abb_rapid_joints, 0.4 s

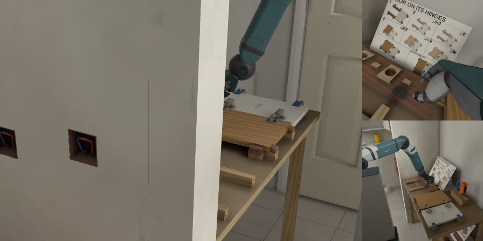R joints 64 75 83 -20 31, 370 -566 94, 35 0 -94, 2 -100 0, 17, tips 15 25 125, 15 69 126, 7 44 74. Torso joints 921. Base. Camera 1751 160 825, -80 -44 -41, -49 87 2
MoveAbsJ [64.0,74.8,83.2,-19.7,31.5], vmax, fine, tool0;
g_MoveTo 16.7;
Set_thumb [15.0,24.6,124.6];
Set_index [15.2,68.8,125.7];
Set_middle [6.5,43.7,74.0];
Set_torso [921.2];
Set_base [0.0,0.0,0.0];

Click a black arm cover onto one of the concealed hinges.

MoveAbsJ [63.0,73.9,86.5,-22.4,32.5], vmax, fine, tool0;
Set_thumb [15.0,24.5,124.6];
Set_index [15.1,68.9,125.7];
Set_middle [5.7,43.8,74.5];
Set_base [0.1,0.0,0.0];
